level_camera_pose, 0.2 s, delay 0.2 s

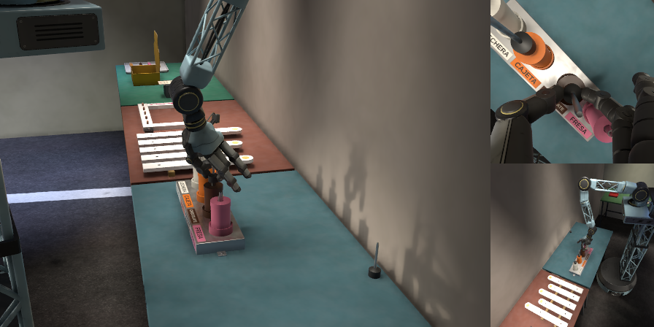R -91 627 1479, 23 93 28, 84 -4 -54, 24, tips 0 -24 174, 30 100 175, 0 23 176, -30 100 175. Camera 1576, 0 37 93, 100 -1 0
R477657620523593528584496446024t500500500i500500500m500500500r500500500

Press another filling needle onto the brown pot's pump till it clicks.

R477656620522594527584496446027t500498499m500502500
